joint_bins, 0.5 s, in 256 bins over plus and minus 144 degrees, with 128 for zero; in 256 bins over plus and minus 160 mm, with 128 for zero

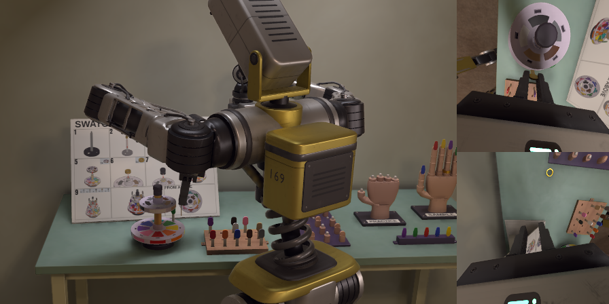R joints 81 46 -70 87 -98 103 141, 500 -260 232, 0 0 -100, -98 20 0, 24. L joints 97 12 -111 102 88 -78 148, 390 24 131, 9 15 -99, 84 -54 0, 16. Torso joints 433. Base. Camera -931 851 774, 76 -57 -31, -59 -81 3

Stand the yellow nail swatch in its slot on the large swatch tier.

128 128 128 128 128 128 128 55 125 127 126 126 126 129 130 33 128 128 128 128
